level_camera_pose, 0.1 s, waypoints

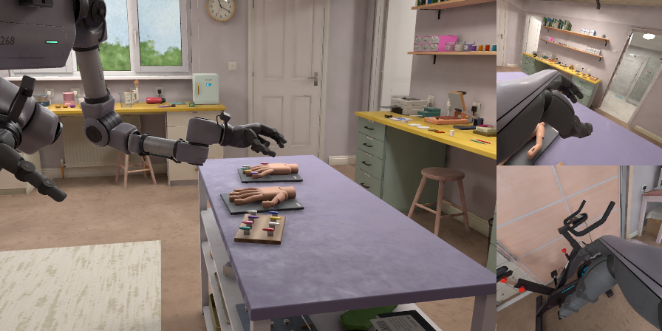R -293 194 543, 70 62 -35, -48 5 -88, 96, tips 15 -12 123, 26 105 124, 5 106 125, -16 106 122, -40 102 103. L 81 264 1267, 83 49 -27, -45 29 -84, 52, tips 15 -13 124, 23 -79 126, 5 -80 125, -11 -40 66, -27 -37 60. Base. Camera 489, 0 24 97, 100 0 0
R427548386570562465452505412096t500500500i500500500m500500500r500500500l500500500 L520566567583549473455529416052t500500500i500500500m500500500r500500500l500500500 B500500500

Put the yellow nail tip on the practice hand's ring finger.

R427549386571562465452505412096 L520576563586548480463531412035t500493500i500508500m500508500
